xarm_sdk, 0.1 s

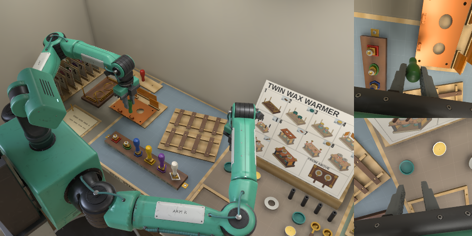R 603 -360 145, 0 0 -100, 0 -100 0, 32. L 479 137 142, 0 0 -100, 100 9 0, 25. Base. Camera -100 -763 1166, 47 49 -73, 71 -70 -1
right.set_servo_cartesian([602.9, -360.2, 145.0, 179.9, 0.1, 0.2])
right.set_gripper_position(245)
left.set_servo_cartesian([478.8, 137.3, 142.2, 179.8, 0.1, 95.4])
left.set_gripper_position(197)
base.move(0.0, 0.0, 0.0)

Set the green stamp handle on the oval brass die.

right.set_servo_cartesian([602.8, -360.1, 145.0, 179.8, 0.0, 0.2])
left.set_servo_cartesian([439.9, 103.1, 141.5, 179.9, 0.1, 103.9])
left.set_gripper_position(119)
base.move(0.1, 0.1, 0.0)
